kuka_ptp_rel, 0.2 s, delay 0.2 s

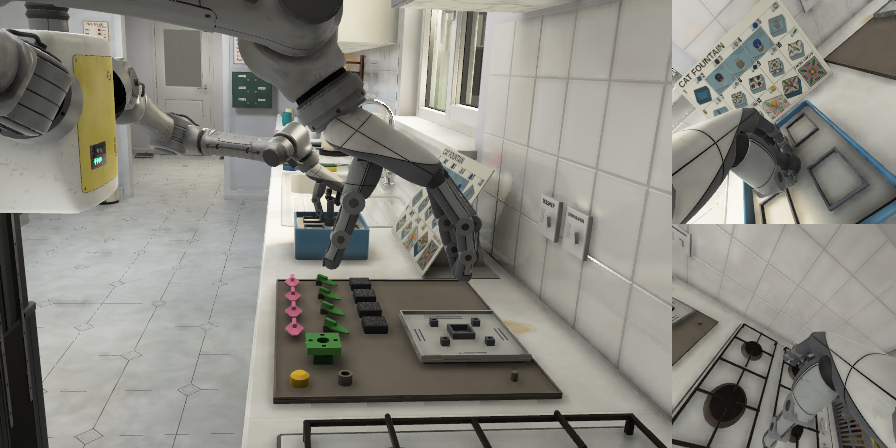R joints 66 108 -70 101 -88 48 -155, 547 -525 303, 0 0 -100, 98 -18 0, 104, tips 9 -10 133, 25 112 135, 6 113 135, -11 113 131. L joints 8 69 -19 115 45 -58 35, 571 474 89, -1 3 -100, -100 6 1, 22, tips 15 -31 134, 25 -70 135, 7 -69 135, -11 -47 60. Torso joints 851. Base. Camera 434 -1070 479, 10 96 -25, 100 -9 3

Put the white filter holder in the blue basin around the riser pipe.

R: PTP_REL {A1 0.03, A2 0.01, A3 0.02, A4 0.06, A5 -0.05, A6 0.05, A7 0.07}
L: PTP_REL {A1 -0.03, A2 -0.34, A3 -0.21, A4 -0.40, A5 -0.28, A6 0.28, A7 -0.18}
L: GRIP(6.7)
L: SET_thumb({thumb_x 0.0, thumb_y 1.0, thumb_z 0.0})
